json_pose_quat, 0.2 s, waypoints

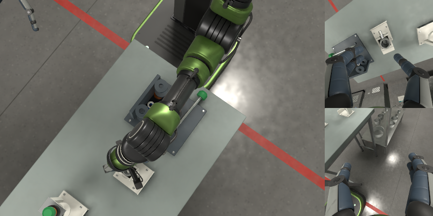R 547 -338 141, 70 36 -61, 47 -88 2, 126, tips 0 -75 146, 12 74 147, -12 74 147. L 675 238 219, 0 4 -100, 85 -53 -2, 69, tips 0 44 146, 12 -42 147, -12 -42 147. Base. Camera 690 358 1309, -17 -12 -98, -59 81 0
{"right": {"position": [0.547, -0.338, 0.141], "rotation": [0.099, -0.870, -0.223, -0.429], "gripper": 0.126, "thumb": [0.000, -0.075, 0.146], "index": [0.012, 0.074, 0.147], "middle": [-0.012, 0.074, 0.147]}, "left": {"position": [0.675, 0.238, 0.219], "rotation": [0.017, -0.874, -0.486, -0.009], "gripper": 0.069, "thumb": [0.000, 0.044, 0.146], "index": [0.012, -0.042, 0.147], "middle": [-0.012, -0.042, 0.147]}, "base": [0.000, 0.000, 0.000]}

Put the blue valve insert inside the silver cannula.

{"left": {"position": [0.646, 0.231, 0.232], "rotation": [0.017, -0.906, -0.424, -0.015], "gripper": 0.116, "thumb": [0.000, 0.071, 0.146], "index": [0.012, -0.068, 0.147], "middle": [-0.012, -0.068, 0.147]}, "base": [0.000, 0.001, 0.000]}
